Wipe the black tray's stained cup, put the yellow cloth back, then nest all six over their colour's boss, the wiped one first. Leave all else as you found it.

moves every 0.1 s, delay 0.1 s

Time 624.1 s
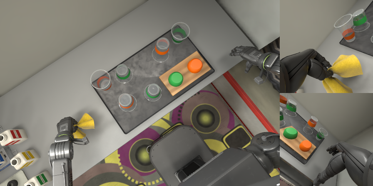C580 R600703314500600500444500583080t513490603i518589604m503590605r489590602l476588586e667636248 L420723250500600500536500407004t514474605i519457606m503457606r490462602l476426592e444668155

L499564498
L501556499e497514514
L502545499e498510512
L502531500
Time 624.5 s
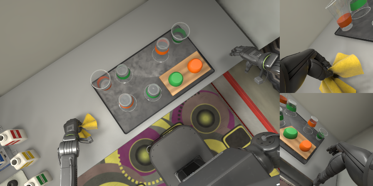C580 R600703314500600500444500583080t513490603i518589604m503590605r489590602l476588586e667636248 L419744249500600500536500407004t514474605i519457606m503457606r490462602l476426592e443674159

L501519500
L501510500
L501505499
hold
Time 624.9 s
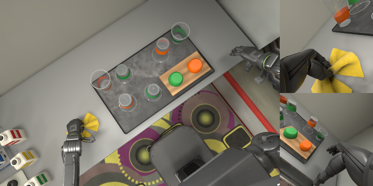C580 R601703314500600500444500583080t513490603i518589604m503590605r489590602l476588586e667636248 L419750249500600500536500407004t514474605i519457606m503457606r490462602l476426592e443676161

hold
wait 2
R500501500500500501500
R499502502499500504500e507512503
R498503505498500507500e512523506
